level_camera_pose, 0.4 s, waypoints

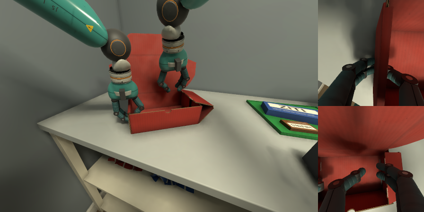R 56 130 400, 11 91 41, 95 -21 21, 24, tips 0 -21 146, 12 20 146, -12 20 146. L -117 224 333, -5 99 14, 98 2 22, 3, tips 0 23 143, 12 3 144, -12 3 143. Base. Head 0 28. Camera 1067, 0 47 88, 100 0 0
R514533350511591541595479521024t500500500i500500500m500500500 L471556333495599514598502522003t500500500i500500500m500500500 B500500500 E500500

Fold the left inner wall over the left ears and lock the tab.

R514535351511591541595479521024 L470558333495599513598502521000t500472487i500521487m500517489
